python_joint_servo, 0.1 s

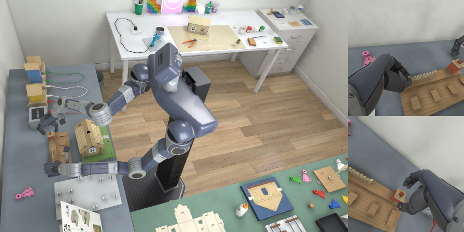R joints -25 88 114 84 129 48 107, 581 -320 836, 0 0 -100, 99 -16 0, 46, tips 15 16 124, 23 78 126, 7 78 125, -10 40 66, -21 39 60. L joints -23 39 4 50 34 -44 10, 612 -130 796, -10 -67 -74, -99 16 -2, 0, tips 15 -38 124, 17 -55 125, 6 -44 66, -10 -41 59, -22 -40 53. Torso joints 550. Base. Camera 587 752 2147, -43 -52 -74, -86 47 17
right.servo_j([-0.429, 1.532, 1.989, 1.472, 2.250, 0.835, 1.861])
right.gripper.move(0.046)
right.move_thumb(0.015, 0.016, 0.124)
right.move_index(0.023, 0.078, 0.126)
right.move_middle(0.007, 0.078, 0.125)
right.move_ring(-0.010, 0.040, 0.066)
right.move_little(-0.021, 0.039, 0.060)
left.servo_j([-0.405, 0.674, 0.065, 0.879, 0.588, -0.772, 0.168])
left.gripper.move(0.000)
left.move_thumb(0.015, -0.038, 0.124)
left.move_index(0.017, -0.055, 0.125)
left.move_middle(0.006, -0.044, 0.066)
left.move_ring(-0.010, -0.041, 0.059)
left.move_little(-0.022, -0.040, 0.053)
torso.move(0.550)
base.move(0.000, 0.000, 0.000)

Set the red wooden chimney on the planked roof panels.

right.servo_j([-0.418, 1.494, 2.010, 1.441, 2.289, 0.813, 1.845])
right.move_middle(0.007, 0.078, 0.126)
right.move_ring(-0.010, 0.040, 0.065)
left.servo_j([-0.404, 0.676, 0.063, 0.903, 0.575, -0.794, 0.187])
left.move_thumb(0.015, -0.043, 0.122)
left.move_index(0.017, -0.049, 0.124)
left.move_little(-0.021, -0.041, 0.053)
